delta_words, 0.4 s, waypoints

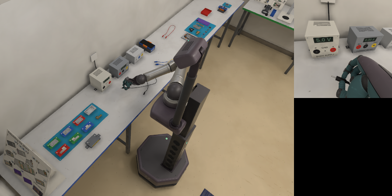R -77 1515 1256, -41 88 -23, -35 7 93, 0, tips 19 36 107, 19 56 108, 6 45 62, -10 43 56, -22 42 51. Base. Camera 1612, 6 79 61, 100 -8 0

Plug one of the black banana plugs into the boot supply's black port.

R left 33 down 16 near 12 tipnear 2 cw 20 tipright 1t501505497i501494496m500499501r500499500l500500500 B500500500
